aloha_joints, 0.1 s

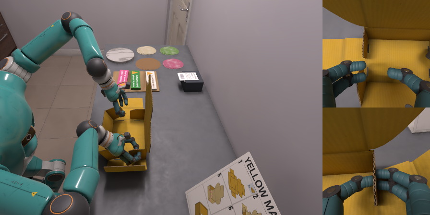R joints 121 66 -89 131 -137 89 17, 566 -155 842, 74 -14 -66, -18 -98 0, 0, tips 0 -9 128, 12 6 129, -12 5 131. L joints 149 57 -99 111 -85 70 -16, 533 47 910, 37 -6 -93, -18 -98 -1, 36, tips 0 28 131, 12 -25 131, -12 -25 131. Torso joints 315. Base. Camera 495 -587 1537, 23 68 -69, 97 -25 8
[2.604, 1.000, -1.732, 1.935, -1.487, 1.219, -0.286, 0.28, 0.000, 0.028, 0.131, 0.012, -0.025, 0.131, -0.012, -0.025, 0.131, 2.109, 1.156, -1.545, 2.281, -2.387, 1.561, 0.305, 0.00, 0.000, -0.009, 0.128, 0.012, 0.006, 0.129, -0.012, 0.005, 0.131, 0.315, 0.000, 0.000, 0.000]

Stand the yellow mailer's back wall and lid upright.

[2.580, 1.108, -1.789, 2.120, -1.818, 1.127, -0.099, 0.25, 0.000, 0.025, 0.129, 0.012, -0.024, 0.131, -0.012, -0.024, 0.131, 2.101, 1.155, -1.551, 2.278, -2.390, 1.555, 0.307, 0.00, 0.000, 0.002, 0.120, 0.012, -0.003, 0.125, -0.012, -0.008, 0.121, 0.315, 0.000, 0.000, 0.000]
